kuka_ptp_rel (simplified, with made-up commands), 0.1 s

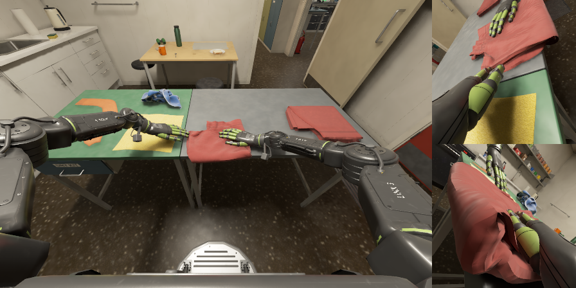R joints 71 33 -106 61 -3 31 74, 591 -95 751, 19 41 -89, 38 81 45, 29, tips 52 105 74, 26 143 97, 4 153 102, -18 144 96, -40 123 85. L joints 90 41 -121 63 -30 42 105, 582 235 790, 2 -5 -100, -42 91 -6, 30, tips 56 -104 74, 27 -143 97, 5 -154 102, -18 -145 97, -40 -123 85. Torso joints 360. Base. Head 0 48. Camera 100 1 1327, 67 0 -74, 0 -100 0

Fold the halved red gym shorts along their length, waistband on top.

R: PTP_REL {A1 0.24, A2 0.10, A3 -0.12, A4 0.24, A5 -0.03, A6 -0.09, A7 0.19}
R: GRIP(13.9)
L: PTP_REL {A1 0.50, A2 0.21, A3 -0.17, A4 0.42, A5 -0.13, A6 0.07, A7 0.34}
L: GRIP(29.9)
